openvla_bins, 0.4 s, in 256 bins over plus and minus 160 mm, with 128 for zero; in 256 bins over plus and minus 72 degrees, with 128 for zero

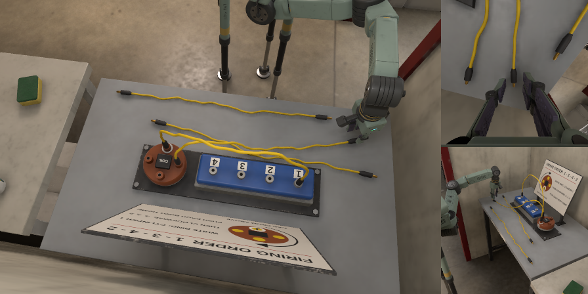R 417 -43 928, 18 35 92, -19 -90 38, 33. Base. Camera 922, -2 -38 -93

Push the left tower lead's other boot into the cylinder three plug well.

130 139 153 128 128 127 70 128 128 128
